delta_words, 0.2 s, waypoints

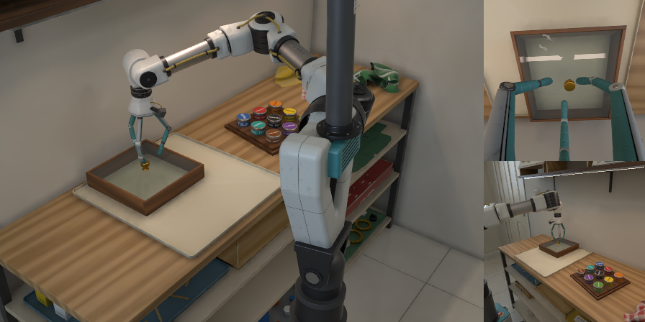R -285 946 1527, 0 100 0, -94 0 -34, 58, tips 0 -35 199, 30 18 200, -30 18 200. Base. Camera 1047, 0 54 84, 100 0 0

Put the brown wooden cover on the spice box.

R left 9 down 3 near 10 tipaway 0 open 1t500500500i500500500m500500500 B500500500
